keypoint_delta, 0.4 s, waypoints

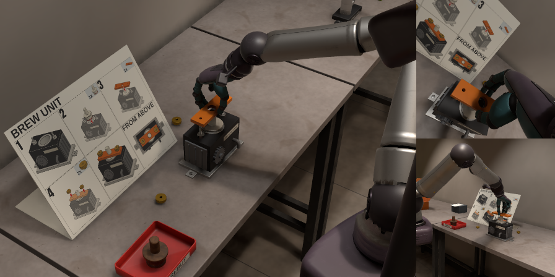R 4 1001 1263, 0 100 0, -83 0 56, 35, tips 14 22 124, 24 71 125, 6 71 125, -10 42 56, -22 42 51. Base. Camera 1167, 0 66 75, 100 0 0

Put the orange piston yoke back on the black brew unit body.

R500535500489500508513500492t502521495i499489498m499490497r500499501l500500500 B500500500
